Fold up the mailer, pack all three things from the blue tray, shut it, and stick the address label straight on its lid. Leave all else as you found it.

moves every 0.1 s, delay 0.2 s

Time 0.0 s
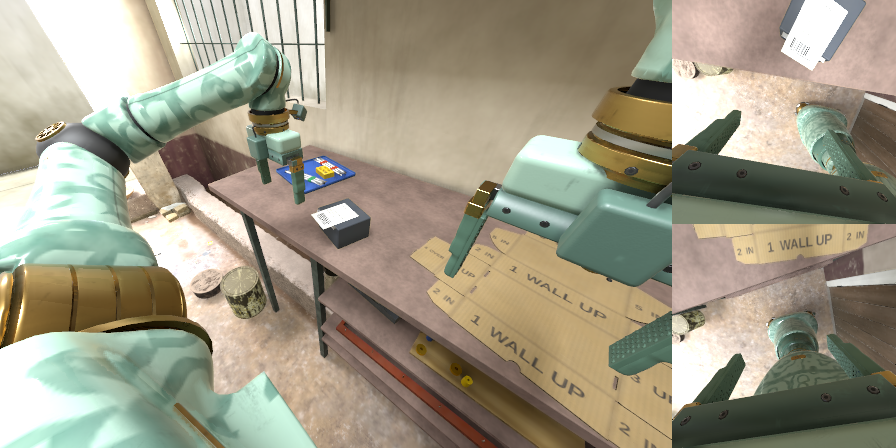C539 R542546275500600500573500431110e594499226 L471564356500600501573500432110e409533329 E544539

hold
E490501
E465505
E434509
E410513
E406513
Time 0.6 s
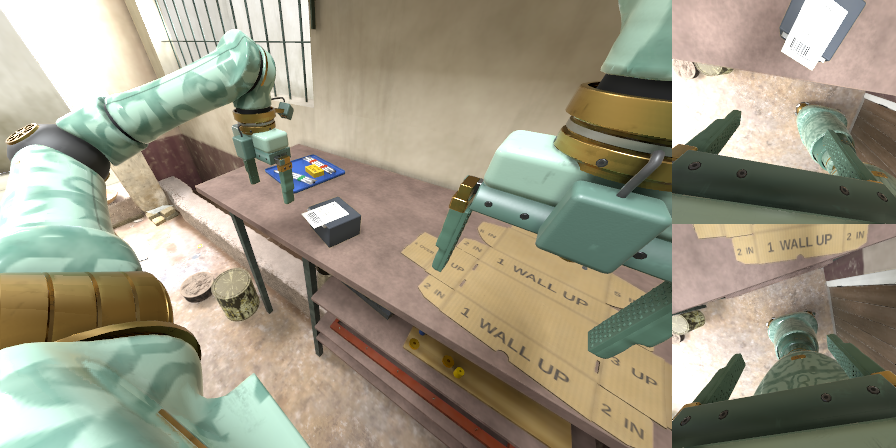C539 R539545278500600500578500437110e593498233 L461564353500600501578500438110e401533322 E539540

E423511
hold
hold
hold
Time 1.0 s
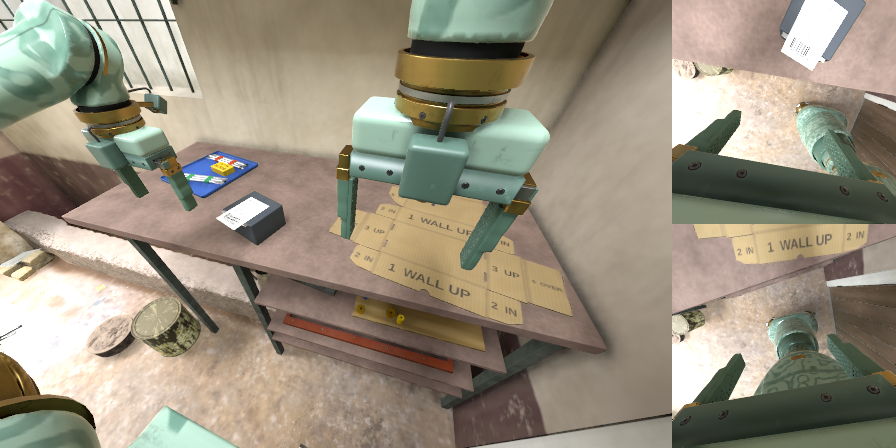C542 R518544289500600500595500470110e585497267 L418562330500600501595500470110e374532280 E518543

hold
hold
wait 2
R500498499 L500498499
R500492498e499490496 L500492499e500496500
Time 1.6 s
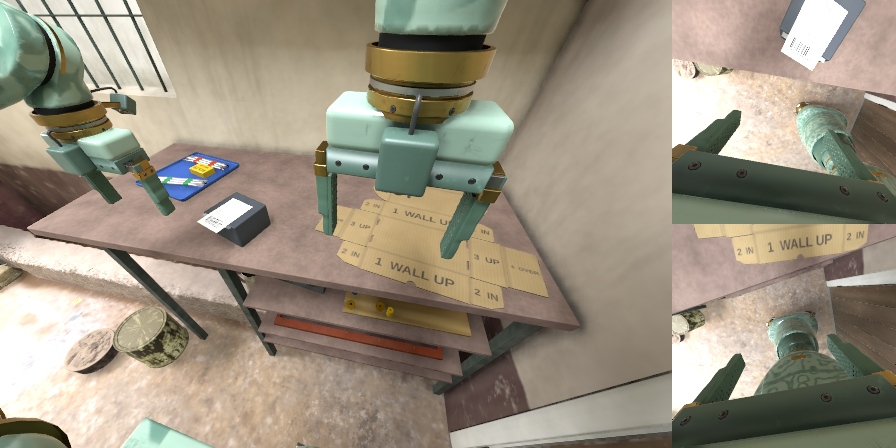C543 R515544289500600500597500474110e583497270 L414562327500600501597500474110e372532274 E515543

R500483498501500500500e498480492 L500483499e500488500
R500476498e497474490 L500476498501500500500e501482500
R500473498e496473490 L501473498e501480500
R500474500e496474491 L501475499e502480501
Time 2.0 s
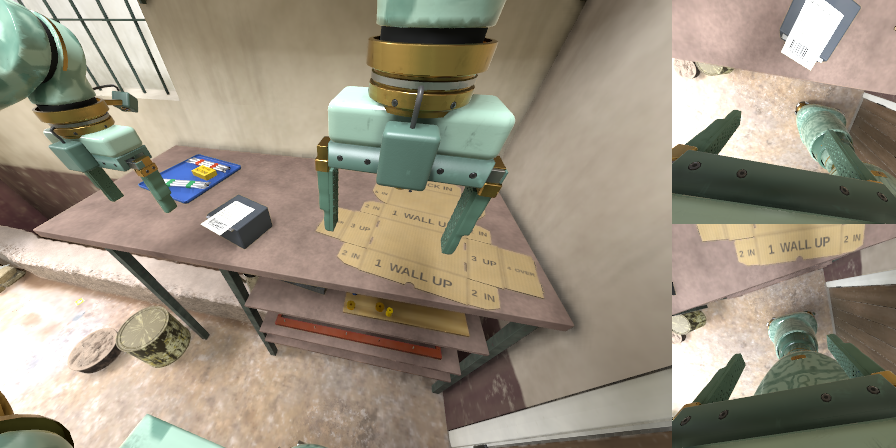C543 R516543291500600501597500474110e583495270 L414561329500600501597501474110e373533277 E515543

R500479501e497477493 L501479500e502480500
R500482501e498479494 L501482500499500499500e501481500
R501487500e499482496 L501486501e501483500
R501494501
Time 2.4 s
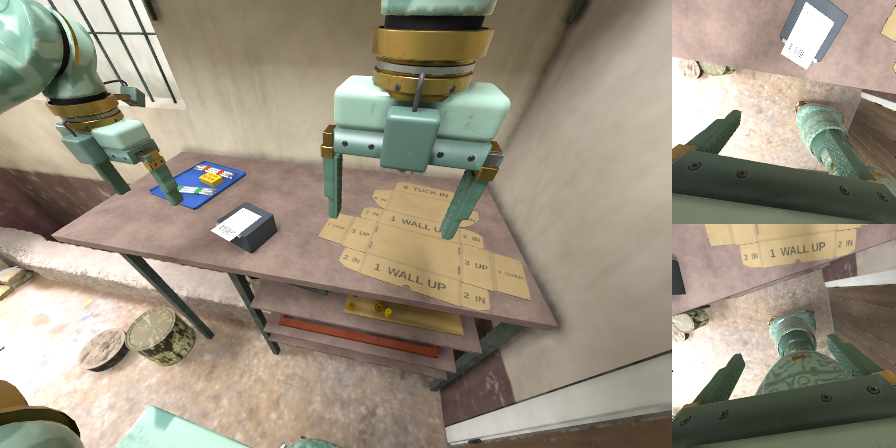C543 R517543295500600501597500474110e583496270 L416561332500600501597501474110e374535280 E515543

R500499501499500500500
L500501500
hold
hold
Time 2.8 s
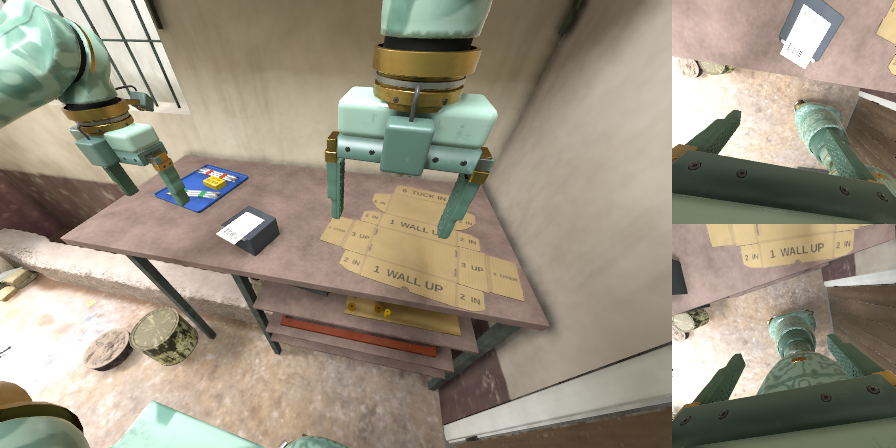C543 R517545297500600499597500474110e583495271 L416563334500600501597500474110e375535281 E515543

hold
B502503498
B505508494
B509514490
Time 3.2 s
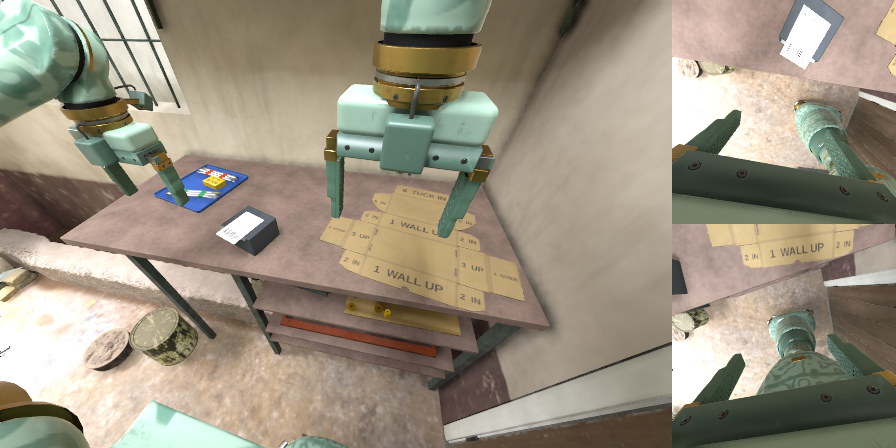C543 R517544297500600500597500474110e583495271 L416563334500600501597500475110e375535282 E515543

R499500501 B513520486
B517525482
B520529479
B523533477
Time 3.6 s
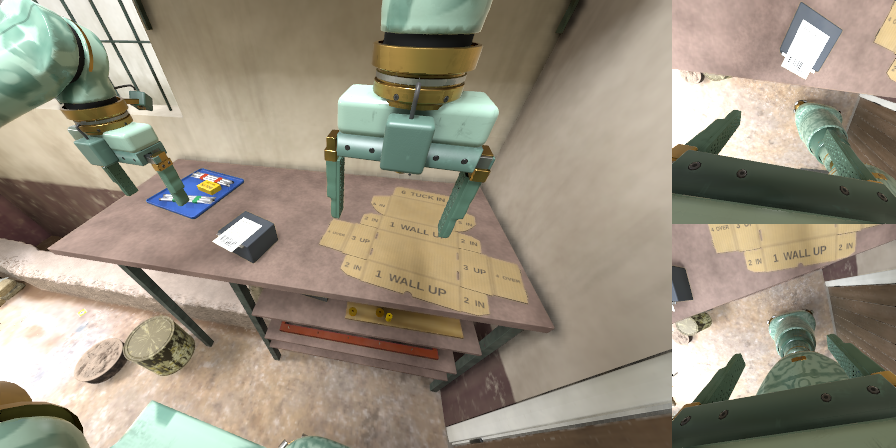C543 R517544297500600500597500474110e584495271 L416563334500600501597500475110e375535280 E515543

B525537474
B527539472
B528540471
B528541471
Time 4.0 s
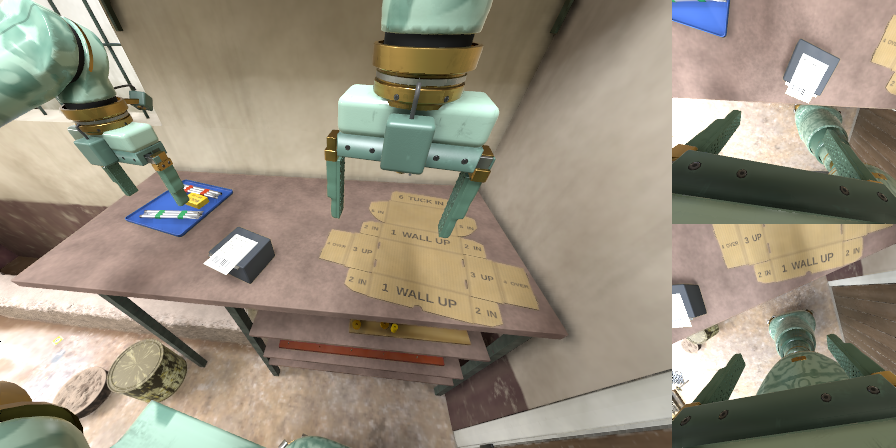C543 R517544297500600500597500474110e584495270 L416563334500600501597500474110e376534278 E515543

B528542470
B528541471
B528540472
B526537473
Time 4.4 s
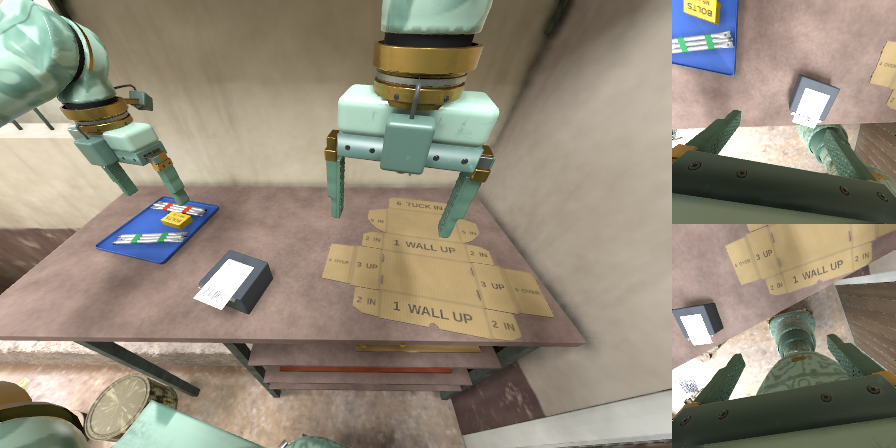C543 R517544297500600500597500474110e585495270 L416563334500600501597500474110e376535278 E515543

B523534475
B520530478
B517526482
B514521486
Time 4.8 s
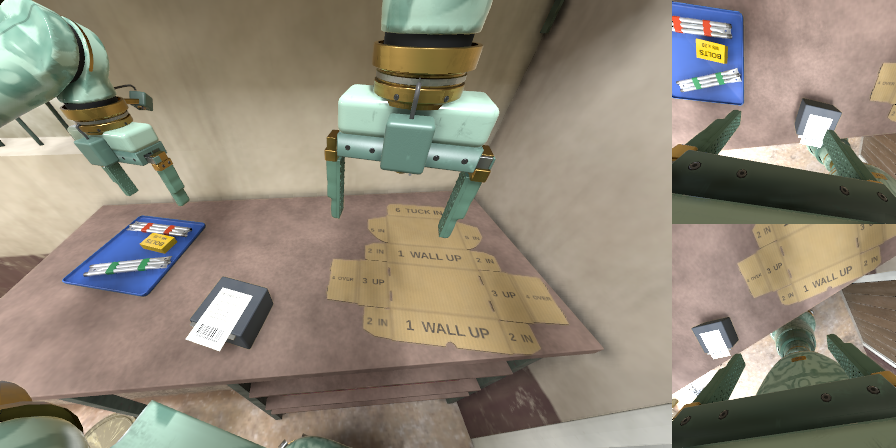C543 R517544297500600500597500474110e584495270 L416563334500600501597500474110e375534279 E516543

B511516489
B507510492
hold
hold
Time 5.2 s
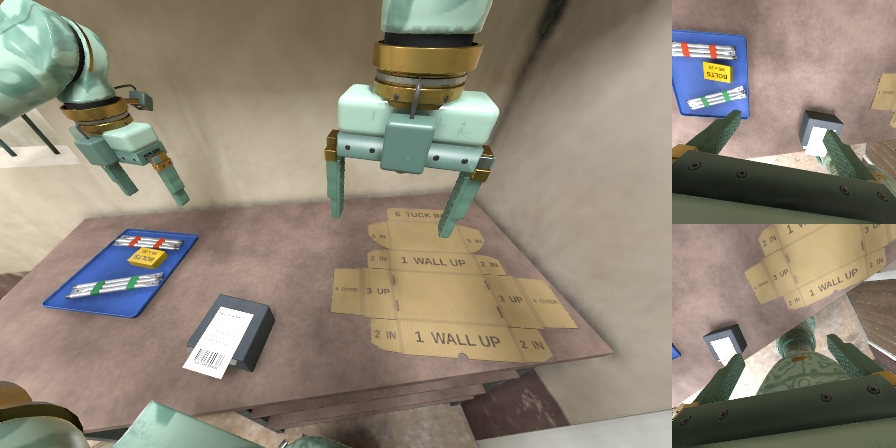C543 R517544297500600500597500474110e584495270 L416563334500600501597500474110e375534280 E516543

hold
hold
hold
hold
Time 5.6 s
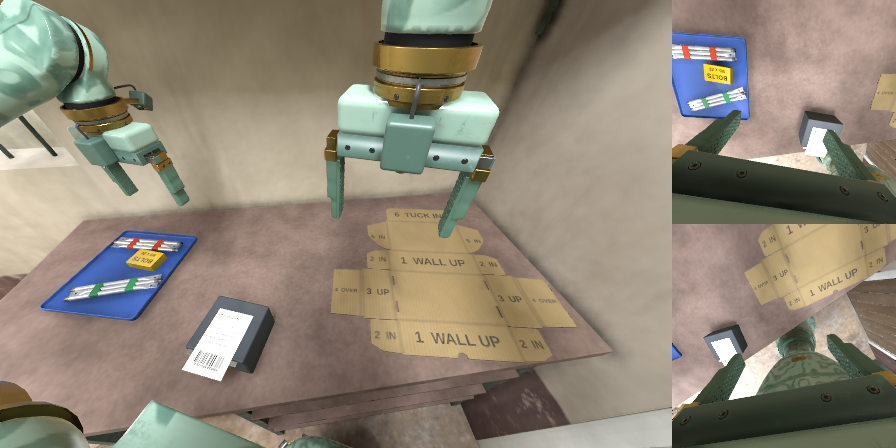C543 R517544297500600500597500474110e583495271 L416563334500600501597500474110e375535282 E515543

hold
hold
R499500499
R498500498499501502500
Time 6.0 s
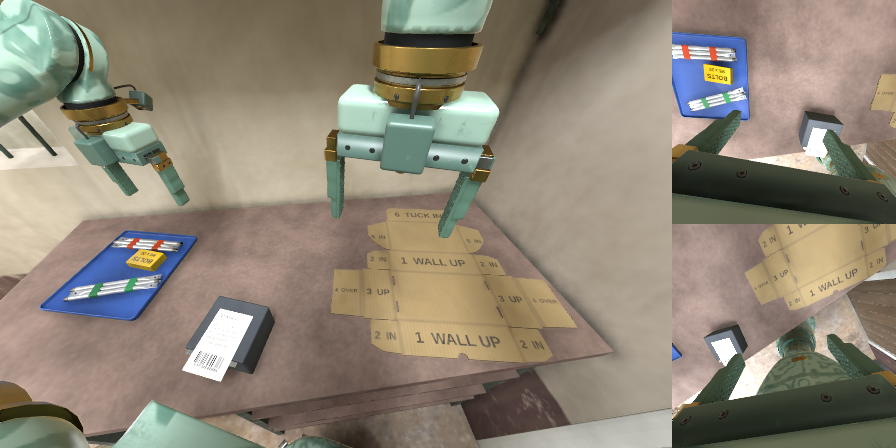C543 R517544297500600500597500474110e583495271 L416563334500600501597500474110e375535282 E515543

R495500497498503504500e502501500
R492501495497504506500e502500499
R489501494496506508500e504501499
R486500492495508510500e504502500
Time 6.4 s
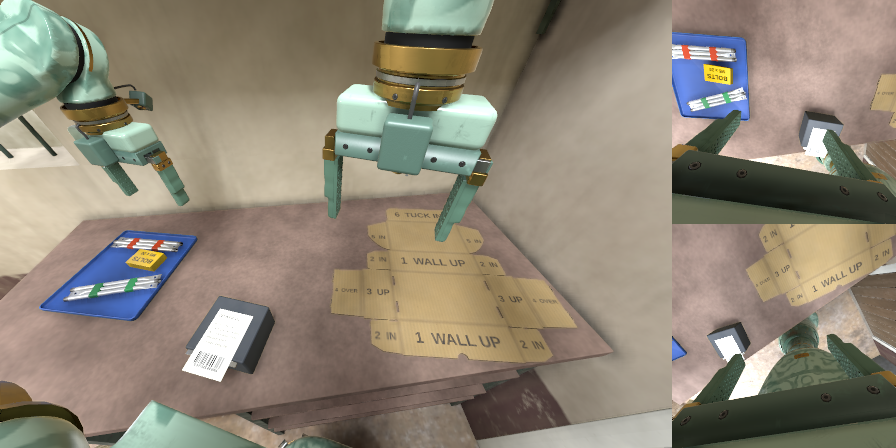C543 R515545296494600497595504470110e584496271 L416563334500600501597500475110e375534282 E515543

R483498490493510512500e506503500
R479496489491512514500e507504500
R476494488488515516500e508504499
R473490487485517518500e509505499
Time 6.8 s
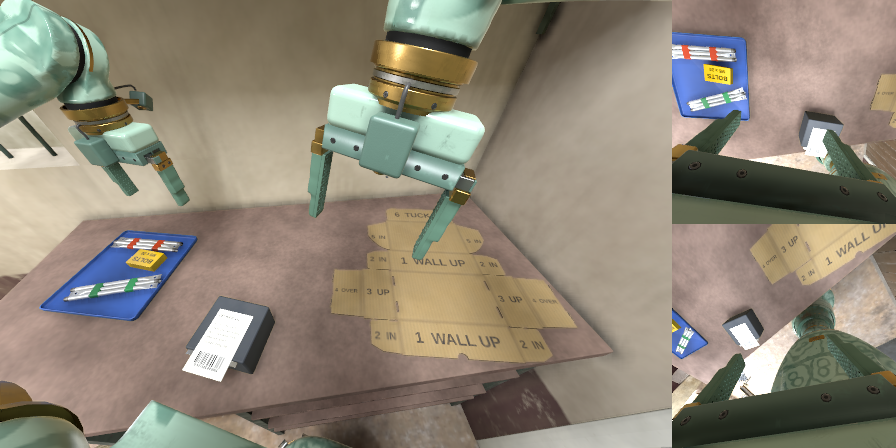C543 R507544292476597489588517456110e586497271 L416563334500600501597500474110e375535282 E515543

R472485488483520520500e511506499
R471480489480523520500e511506499
R470474492476525521500e510506499
R470468498472528522500e512507498
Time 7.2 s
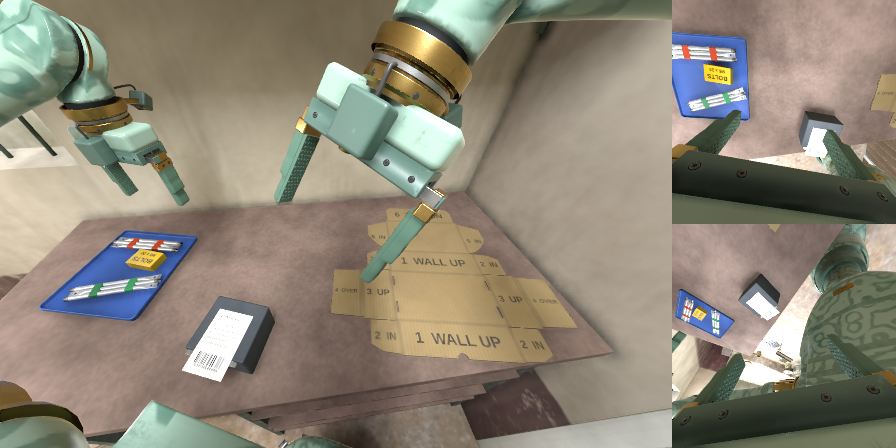C543 R495538287446581478564523427110e590499270 L416563334500600501597500474110e375535282 E515543

R473463504467530523500e513508498
R478459511463532523500e514509498
R484457521459533522500e513509498
R491457531455533522500e514509497
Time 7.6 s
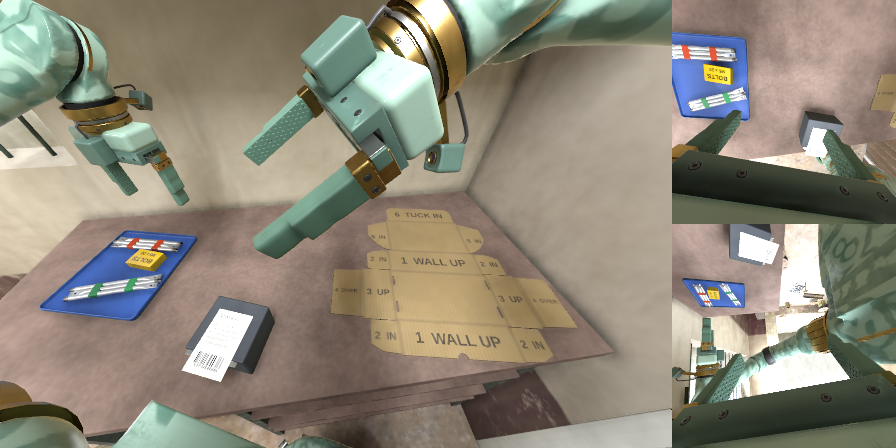C543 R483523288414547479521494402110e595501269 L416563334500600501597500474110e375534281 E515543

R499462541451534523500e514510497
R508469549449535523500
R518479555446534523500
R528491558445534523500
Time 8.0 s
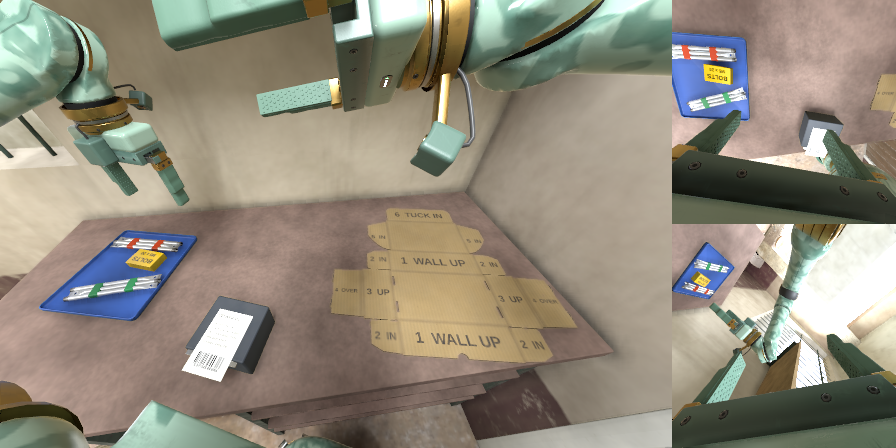C543 R482506305401509508488430430110e600504268 L416563334500600501597500474110e375534281 E515543

R536505559444534523500
R543520554444534523500
R548534548445534522500
R551545537447534520500e513509494
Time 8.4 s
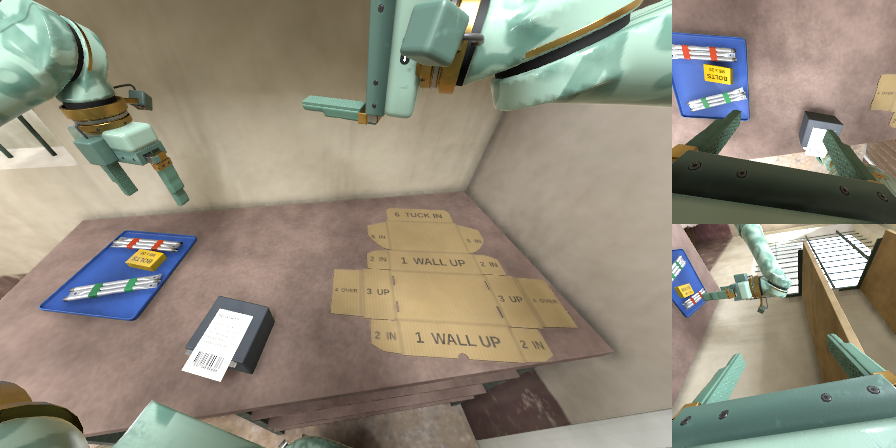C543 R494506327412502548499400501110e604507266 L416562334500600501597500474110e375534282 E515543

R553554525448535519500e510510496
R552560512450535517500e510508495
R551563499453535515500e510507494
R548562486456533511500e508505494
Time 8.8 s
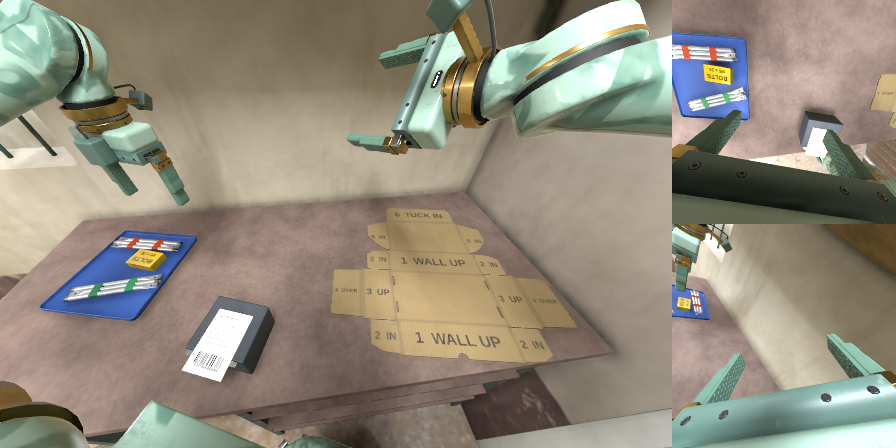C543 R516527341441530575544434561110e610512264 L416563334500600501597500474110e375534282 E515543

R545559476459532508500e508505494
R540554468461531506500e507507496
R536547463465528503500e505506497
R533540459468525501500e507504494
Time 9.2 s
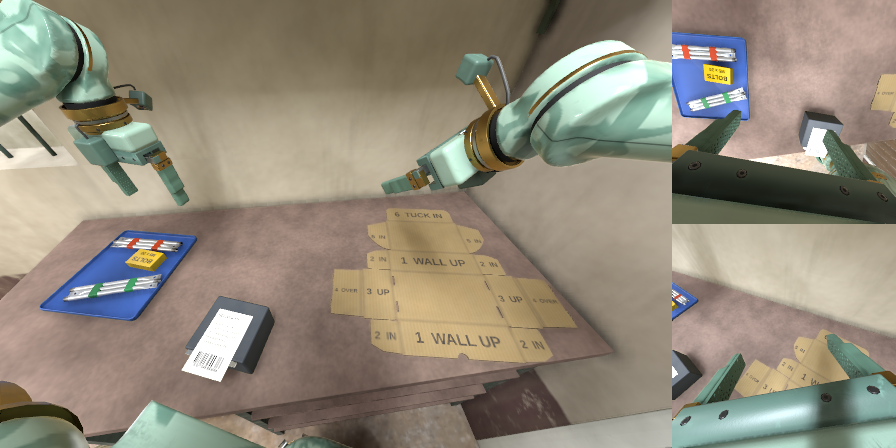C543 R537553334468569565582485556110e614515261 L416563334500600501597500474110e375535281 E515543

R529532458471523499500e505504496
R525525459474520497500e503504498
R522519462477517496500e504503497
R519515465480514496500e504504497
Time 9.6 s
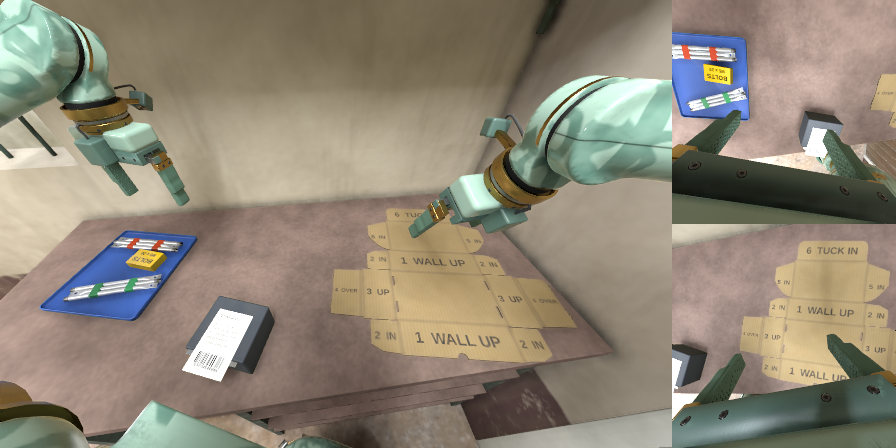C543 R550570317486592536597505524110e617518259 L416563334500600501597500474110e375535282 E515543

R515511469483512496500e504503497
R513508473486510496500e501502499
R510505479489507497500e502501498
R508503484492505498500e501500498
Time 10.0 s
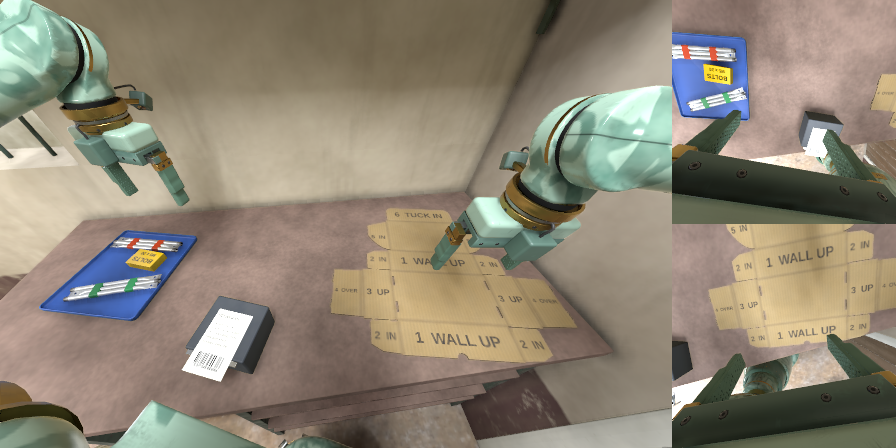C543 R558576301497600509600503500110e619520257 L416563334500600501597500475110e375534281 E515543

R505502489495503498500e500501500
R502501494497502499500
hold
hold
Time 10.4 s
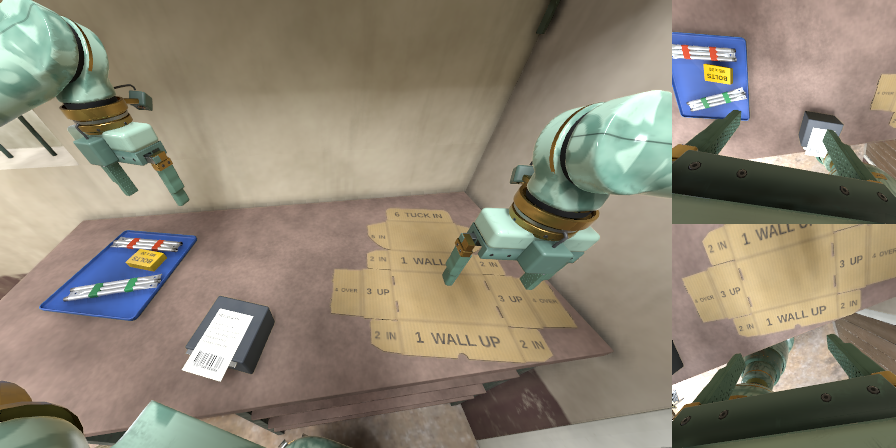C543 R561577297500600501600500495110e620520257 L416563334500600501597500474110e375535282 E515543

R513507500500500500489 L512507495500499500493
R527516500500500499473 L526515491500498500483
R536523499 L536519488500498500500
R540527499500499500484 L540521486500498500489
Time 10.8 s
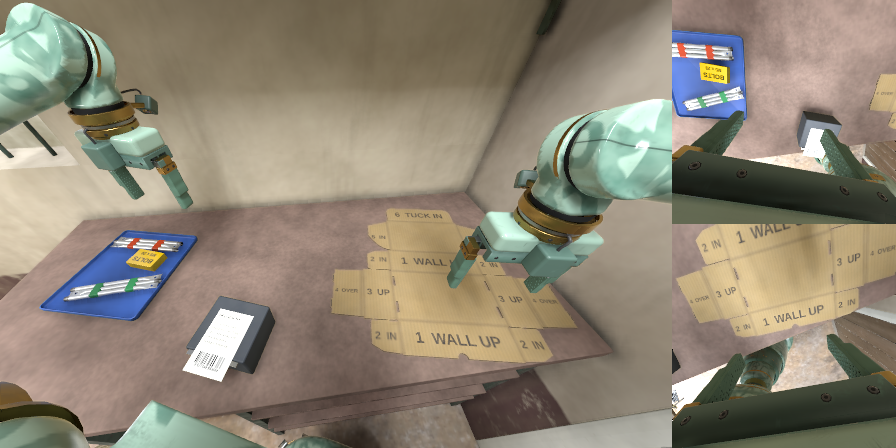C543 R566581296500600500600500494083e624523254 L422566332500600501597500476093e375535283 E516543

R542528499 L541523485500498500500
R542527499500500500484 L541524485500498500490
R542527499 L541524485499497499500
R542528499501500499483 L542523485499497499490
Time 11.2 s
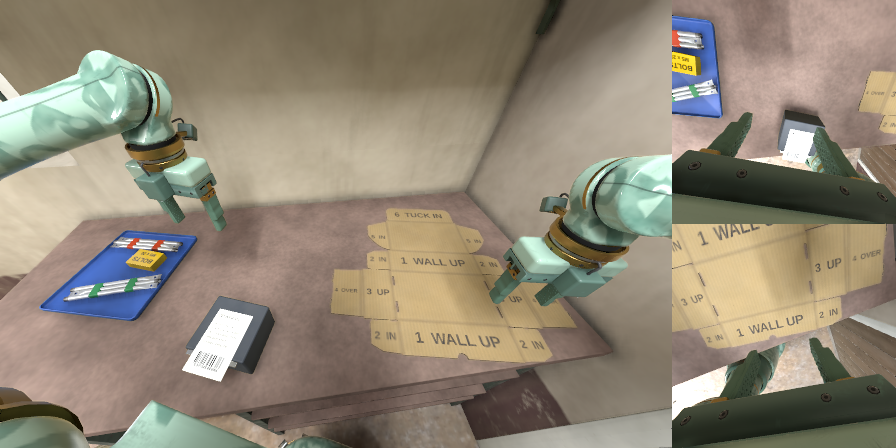C543 R582591296500600500600500495053e629531246 L437575327499600501598501479072e378536287 E515543

R542527500 L541523486500498499500
R542527500500500499484 L541524485500498499489
R541527499 L541523485500497500500
R541527499500500500489 L541523486500497500490
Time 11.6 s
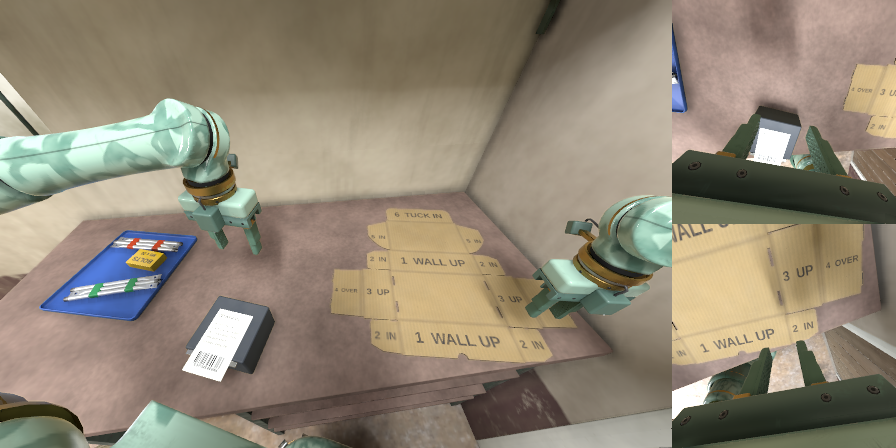C543 R602605296500600500600500495018e635541233 L457587320500600500599500483051e389538300 E515543

R540526499 L541523486
R537524499501500499495 L541523486500498499490
R525516499 L541523486500497499500
R512507500 L541523485500497500490
